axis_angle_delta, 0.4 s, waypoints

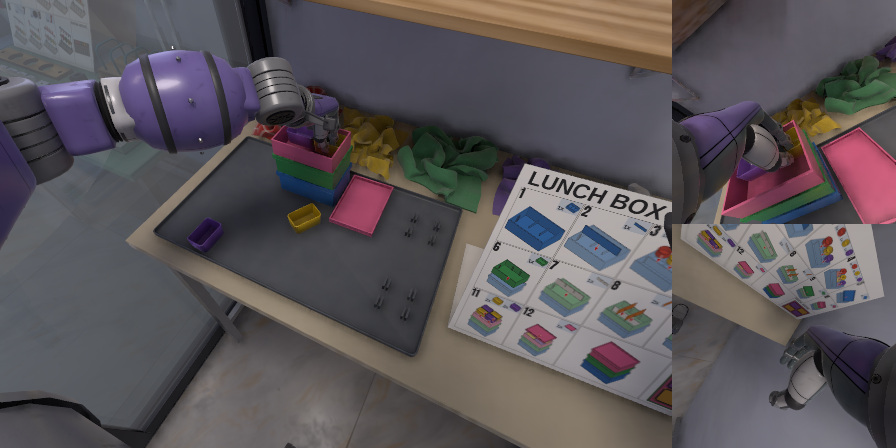R 261 -272 281, -79 -26 -55, 60 -48 -64, 46, tips 15 16 124, 21 78 125, 4 78 125, -12 79 122. L 596 255 139, 12 -3 -99, -99 -3 -12, 0, tips 15 -38 124, 24 -53 126, 7 -53 126, -10 -43 56. Base. Head 24 54. Camera 135 30 568, 54 24 -81, 41 -91 0

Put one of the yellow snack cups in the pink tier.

right position: 0.0 0.0 0.0; gripper: 4.6; thumb: 0.0 0.0 0.1; index: 0.0 0.0 0.0; middle: 0.0 0.0 0.0; ring: 0.0 0.0 0.0
left position: 0.0 0.0 0.0; gripper: 1.2; thumb: 0.0 0.7 0.0; index: 0.0 -0.8 0.0; middle: 0.0 -0.8 0.0; ring: 0.0 0.0 0.2
base: 0.0 0.0 0.0
head: 0.0 -0.1
